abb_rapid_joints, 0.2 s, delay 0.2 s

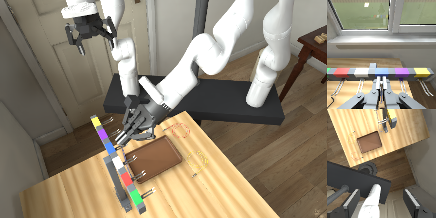R joints 25 -11 26 87 0 100 17, 311 -345 1201, 5 9 -99, 28 -96 -7, 85. L joints 50 29 13 81 -48 20 49, 585 -208 1117, 50 -66 -56, -80 -60 0, 5. Camera 919 -67 1645, -64 -7 -76, -10 100 0
T_ROB_R: MoveAbsJ [24.8,-11.4,26.0,87.4,-0.2,100.1,17.2], vmax, fine, tool0;
T_ROB_R: g_MoveTo 85.3;
T_ROB_L: MoveAbsJ [49.7,28.7,12.5,81.4,-48.2,20.4,49.5], vmax, fine, tool0;
T_ROB_L: g_MoveTo 4.6;

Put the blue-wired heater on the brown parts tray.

T_ROB_L: MoveAbsJ [51.0,23.7,14.5,84.3,-45.2,22.9,47.3], vmax, fine, tool0;
T_ROB_L: g_MoveTo 0.0;
